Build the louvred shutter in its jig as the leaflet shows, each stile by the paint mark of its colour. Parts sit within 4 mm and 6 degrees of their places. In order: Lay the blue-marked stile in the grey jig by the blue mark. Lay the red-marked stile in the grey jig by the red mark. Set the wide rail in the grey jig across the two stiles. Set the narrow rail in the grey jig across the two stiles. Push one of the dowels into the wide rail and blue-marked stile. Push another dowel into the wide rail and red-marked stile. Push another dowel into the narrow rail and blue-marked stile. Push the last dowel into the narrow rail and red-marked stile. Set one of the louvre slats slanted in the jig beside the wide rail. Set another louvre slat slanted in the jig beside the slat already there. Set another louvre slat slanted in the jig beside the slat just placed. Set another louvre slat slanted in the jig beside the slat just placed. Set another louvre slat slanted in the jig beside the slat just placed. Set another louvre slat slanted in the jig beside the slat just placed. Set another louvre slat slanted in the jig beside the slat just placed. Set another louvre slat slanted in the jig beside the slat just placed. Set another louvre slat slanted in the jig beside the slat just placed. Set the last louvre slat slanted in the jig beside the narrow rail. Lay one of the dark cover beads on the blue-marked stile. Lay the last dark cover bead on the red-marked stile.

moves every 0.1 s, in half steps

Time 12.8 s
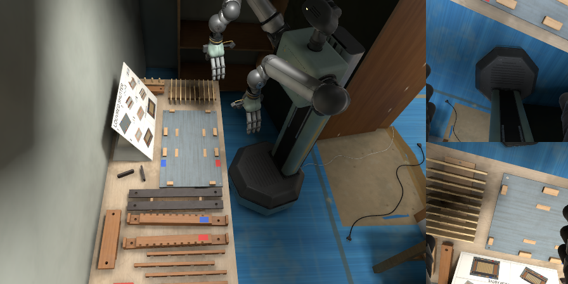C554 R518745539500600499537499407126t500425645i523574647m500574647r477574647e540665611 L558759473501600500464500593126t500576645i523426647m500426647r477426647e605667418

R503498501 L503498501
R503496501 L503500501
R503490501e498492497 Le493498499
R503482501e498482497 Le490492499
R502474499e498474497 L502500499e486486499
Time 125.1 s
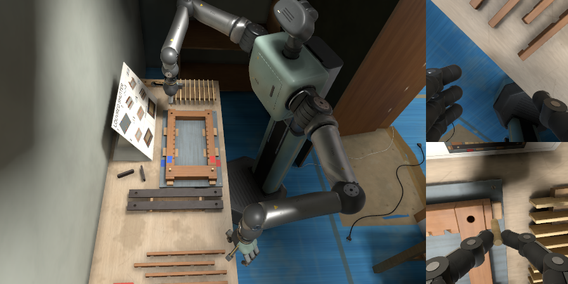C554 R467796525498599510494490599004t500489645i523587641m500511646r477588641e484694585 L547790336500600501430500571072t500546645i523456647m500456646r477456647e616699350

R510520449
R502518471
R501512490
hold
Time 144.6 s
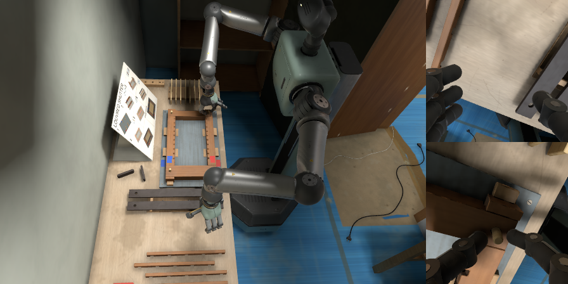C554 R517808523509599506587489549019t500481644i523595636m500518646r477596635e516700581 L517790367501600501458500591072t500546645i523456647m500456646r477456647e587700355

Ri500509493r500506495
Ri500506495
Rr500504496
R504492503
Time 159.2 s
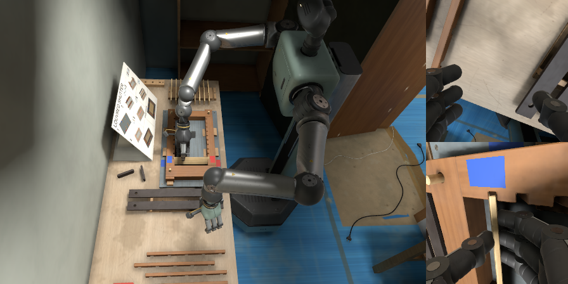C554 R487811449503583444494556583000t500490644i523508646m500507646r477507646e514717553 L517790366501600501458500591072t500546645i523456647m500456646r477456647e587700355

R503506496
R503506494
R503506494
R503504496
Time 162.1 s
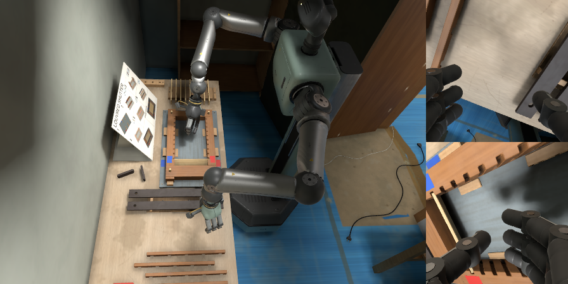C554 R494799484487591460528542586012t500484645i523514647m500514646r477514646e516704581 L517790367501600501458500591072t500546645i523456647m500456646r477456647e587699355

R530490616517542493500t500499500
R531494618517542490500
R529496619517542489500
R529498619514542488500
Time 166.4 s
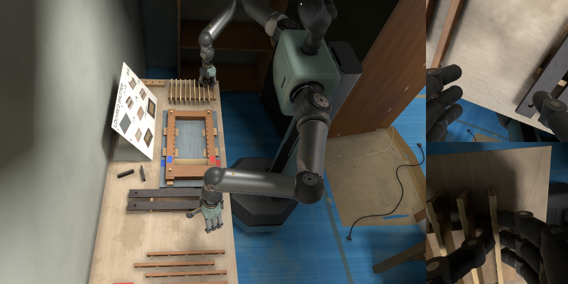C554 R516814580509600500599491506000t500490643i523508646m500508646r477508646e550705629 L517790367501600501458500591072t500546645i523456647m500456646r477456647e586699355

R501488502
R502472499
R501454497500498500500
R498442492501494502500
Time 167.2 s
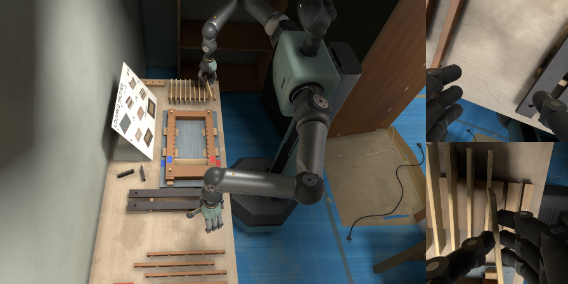C554 R512794567501600499597500525000t500490643i523508646m500508646r477508646e549697628 L517790367500600500458500591072t500546645i523456647m500456646r477456647e587700355

R474466391493458516500e442478452
R475480388491456517500e441488443
R474486387489456517500e445492446
R473492389488456516500e449500446
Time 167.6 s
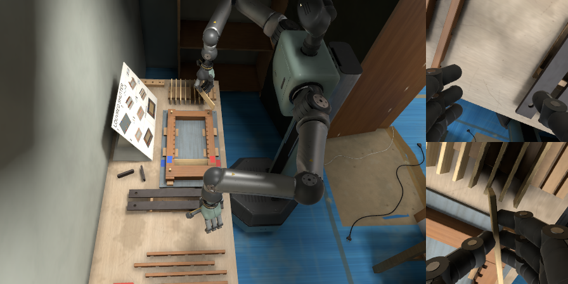C554 R506790543490599491583513555000t500490643i523508646m500508646r477508646e537694616 L517790367501600501458500591072t500546645i523456647m500456646r477456647e587700355

R471494386485456515500e452500442
R474498387484456513500
R472498388483456511500
R473502389483458511500
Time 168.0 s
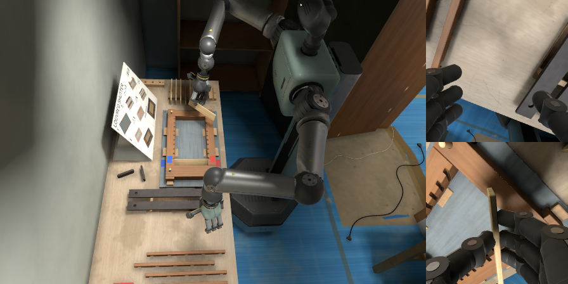C554 R500789517487596477559526576000t500490643i523508646m500508646r477508646e527695604 L517790366501600501458500591072t500546645i523456647m500456646r477456647e587699355

R472504388483458510500t500524486r500485493
R473508389482456508500e467518436
R471512390481456506500
R471516390481456506500
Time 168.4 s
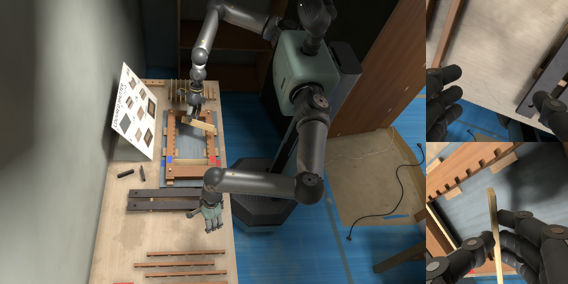C554 R493792492492592461530540587000t500490643i523508646m500508646r477508646e519699590 L517790366501600501458500591072t500546645i523456647m500456646r477456647e587699355

R470522393480456504500
R471528395480458502500
R476536408482462501500
R481540421484468500500
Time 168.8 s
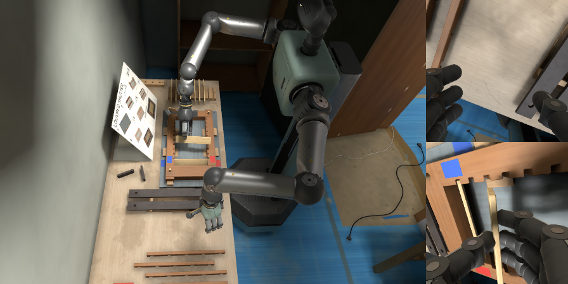C554 R488798470505586449503551586000t500490643i523508646m500508646r477508646e514707573 L517790366501600501458500591072t500546645i523456647m500456646r477456647e587699355

R488536445488478500500
R495528466494488501500
R499514487497496502500
R502502499
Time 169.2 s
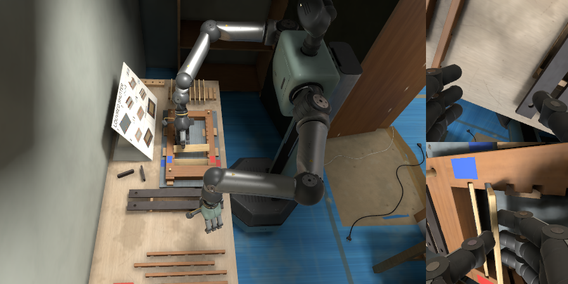C554 R486803463509583446495555583000t500490643i523508646m500508646r477508646e513712564 L517790366501600501458500591072t500546645i523456647m500456646r477456647e587699355

hold
R502498503500500500500
hold
hold
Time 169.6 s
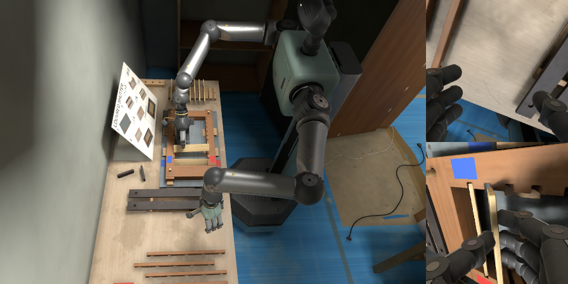C554 R486803463509583446495555583000t500490643i523508646m500508646r477508646e513712564 L517790366501600501458500591072t500546645i523456647m500456646r477456647e587699355

R500500500499498498500
R501502497497496499500
R503506496
R502506495
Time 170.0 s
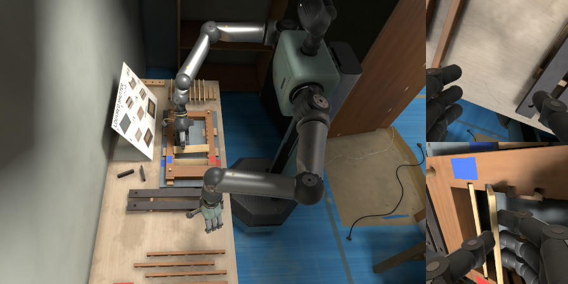C554 R486805462510583445494556583000t500490643i523508646m500508646r477508646e513713563 L517790366501600501458500591072t500546645i523456647m500456646r477456647e587699355

R500504496
R498504497
R499502498
R499502498
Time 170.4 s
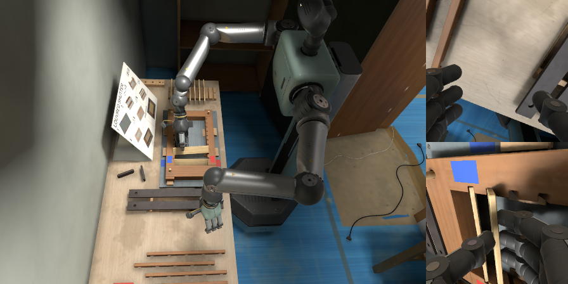C554 R486806461510583445494556583000t500490643i523508646m500508646r477508646e513714561 L517790366501600501458500591072t500546645i523456647m500456646r477456647e587699355

R502502499
R503504498499502503500
R504506495
R504506495499504503500
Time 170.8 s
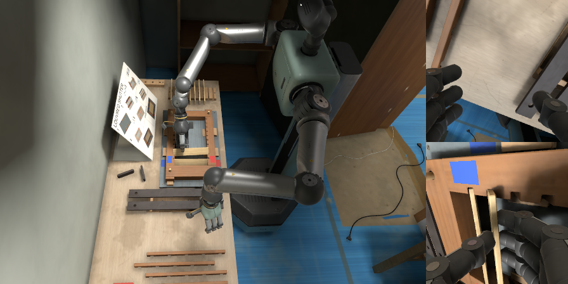C554 R486807460509583444494556583000t500490643i523508646m500508646r477508646e514715561 L517790367501600501458500591072t500546645i523456647m500456646r477456647e587699355

R505506497500504504500
R505504497
R504504495499502503500
R504506495499502503500
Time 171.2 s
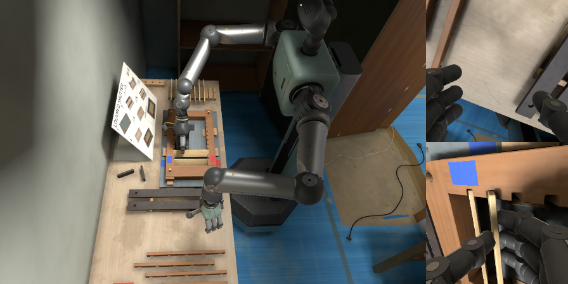C554 R486809458506583444495556583000t500490643i523508646m500508646r477508646e514716561 L517790366501600501458500591072t500546645i523456647m500456646r477456647e587699355

R504506495
R503506494
R503506494
R502508495
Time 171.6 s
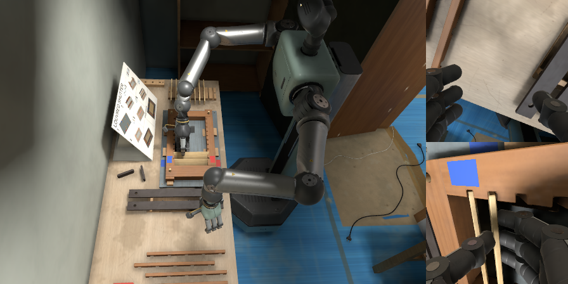C554 R487810457505583444495556583000t500490643i523508646m500508646r477508646e514717559 L517790366501600501458500591072t500546645i523456647m500456646r477456647e587699355

R503508496
R503506496
R502506495
R502506495
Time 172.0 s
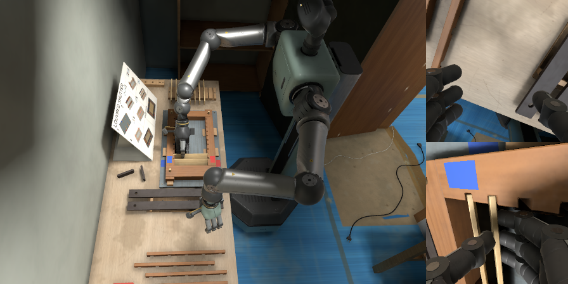C554 R487812455505583444495556583000t500490643i523508646m500508646r477508646e514719557 L517790367501600501458500591072t500546645i523456647m500456646r477456647e587699355

R503504496
hold
hold
R501498502
hold
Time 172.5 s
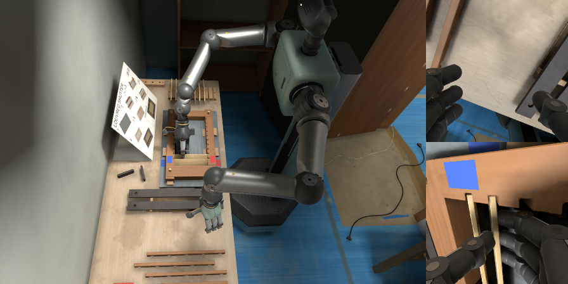C554 R487812455505583444495556583000t500490643i523508646m500508646r477508646e514719557 L517790367501600501458500591072t500546645i523456647m500456646r477456647e587699355

hold
hold
Rt500524487i500486494m500485493r500484492
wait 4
Rt500516492i500491496m500490495r500490495
Rt500504498i500498499m500498499r500497499
Rt500499500i500501500m500501500r500501500
hold
Rt500499500i500501500m500501500r500501500
hold
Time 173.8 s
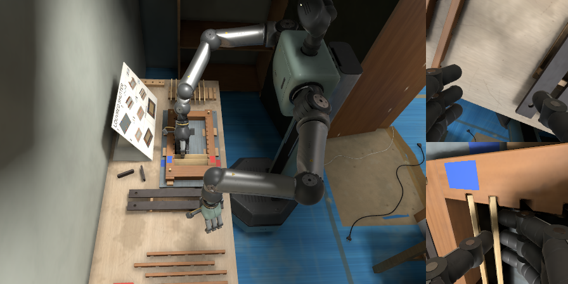C554 R486812455505583444495556583004t500488644i523510647m500510646r477510647e514719557 L517790366501600501458500591072t500546645i523456647m500456646r477456647e587699355

Rt500497500i500503500m500503500r500503500
hold
Ri500502500m500502500
Ri500503500m500502500r500502500
Rm500502500r500502500
Rt500499501
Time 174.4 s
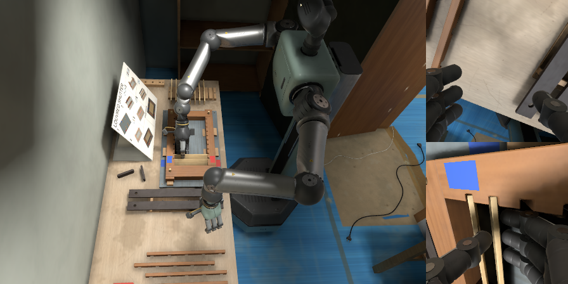C554 R486812455505583444495556583010t500485644i523513646m500513646r477513647e514719557 L517790366501600501458500591072t500546645i523456647m500456646r477456647e587699355

R503494505
R502488512t500499501m500501500
R502478524500502500500
R504464541503508501500
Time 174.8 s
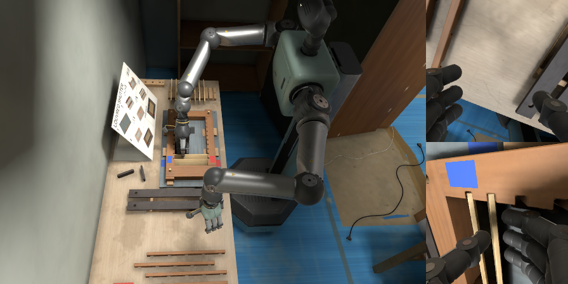C554 R487810457505583444495556583012t500484645i523514646m500514646r477514647e514717560 L517790366501600501458500591072t500546645i523456647m500456646r477456647e587699355

R507454562507514501500
R514452584511524499500
R522460602515534498500
R526470613517542497500
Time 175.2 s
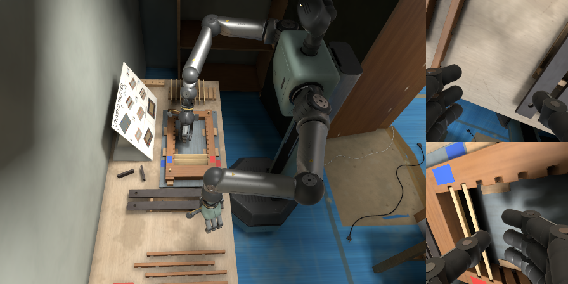C554 R489801474496587451511549586012t500484645i523514646m500514646r477514647e515710576 L517790367501600501458500591072t500546645i523456647m500456646r477456647e587699355

R527478618519544497500
R528484620519546494500
R527488622519546494500e522472561
R527494622518546492500e524474555
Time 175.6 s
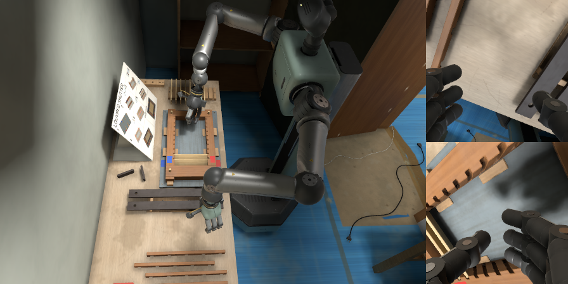C554 R494798500485593467541537583012t500484645i523514647m500514646r477514647e520704592 L517790367501600501458500591072t500546645i523456647m500456646r477456647e587699355

R525496623518546488500
R525498623517548486500
R525498623517546486500
R525500623515546485500
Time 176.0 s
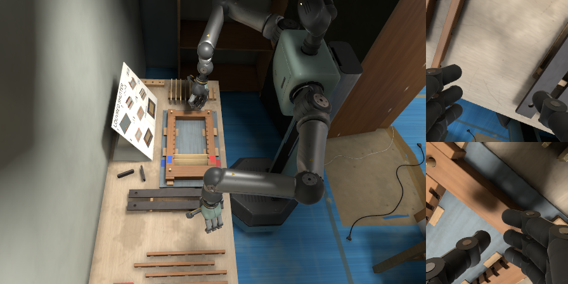C554 R499797527485598484571522567012t500484645i523514647m500514646r477514647e527701605 L517790367501600501458500591072t500546645i523456647m500456646r477456647e587699355

R525502623514546483500e540490551
R527506622513546482500e543492552 Le496504500
R525508623511546483500e547502552
R525512623508548482500e551504550
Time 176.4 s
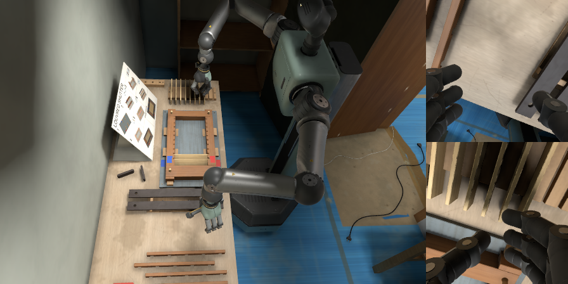C554 R504798554494600496592507540012t500484645i523514647m500514646r477514647e538699618 L517790367500600501458500591072t500546645i523456647m500456646r477456647e587700355

R525522619507546480500e548510544 Le496498500
R519524604506540483500
R518532586506532485500
R514534558503522489500
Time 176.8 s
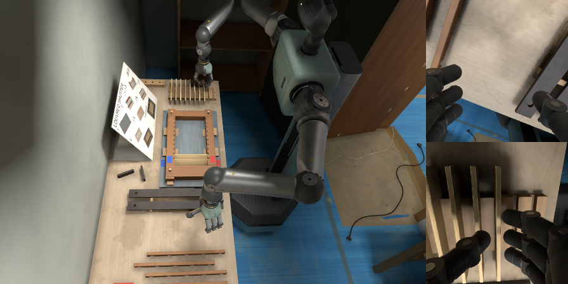C554 R509805576507600500599493510012t500484645i523514647m500514646r477514647e547702627 L517790367501600501458500591072t500546645i523456647m500456646r477456647e587699355

R508524530502514495500
R505512513
hold
hold
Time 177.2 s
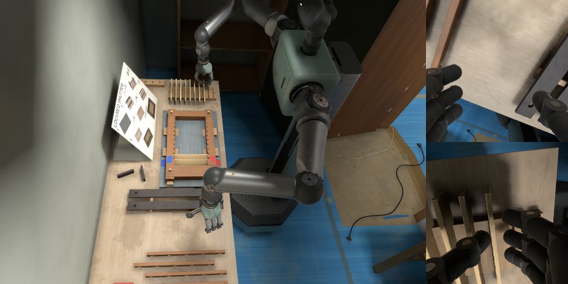C554 R510808581510600500599490504012t500484645i523514646m500514646r477514647e549704628 L517790367501600501458500591072t500546645i523456647m500456646r477456647e587699355

R502506499500498500500
R499516498
R499522498498498501500
R500520500498496501500t500502500i500498500m500499500r500498500
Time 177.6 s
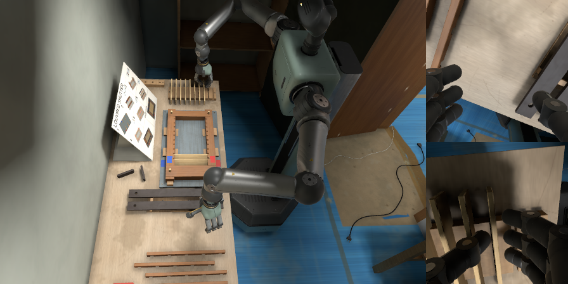C554 R510811580509600500599491505012t500484645i523514647m500514646r477514647e548705627 L517790367501600501458500591072t500546645i523456647m500456646r477456647e587699355

R500516500t500505500i500495500m500495500r500495500
R500510500
R501504502t500505500i500495500m500495500r500495500
Rt500505500i500495500m500495500r500495500
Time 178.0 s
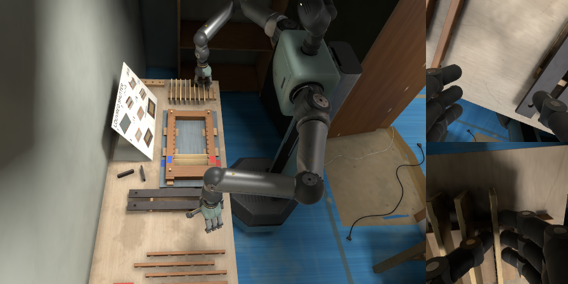C554 R509813580509600500599491506004t500488645i523510647m500510647r477510647e547706627 L517790367501600501458500591072t500546645i523456647m500456646r477456647e587699355

Rt500500499i500498500m500495500r500494500
Rt500505498i500497499m500498499r500497499
Rt500516492i500492496m500493496r500492496
Rt500527485i500487494m500489494r500488493
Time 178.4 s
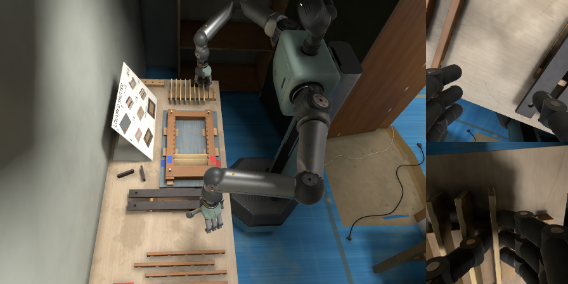C554 R509813580509600500599491506002t500488645i523508647m500508646r477508647e547706627 L517790367501600501458500591072t500546645i523456647m500456646r477456647e587699355

Rt500529483i500486493m500487494r500486493
Ri500485493m500486494r500485493
hold
Rt500526484
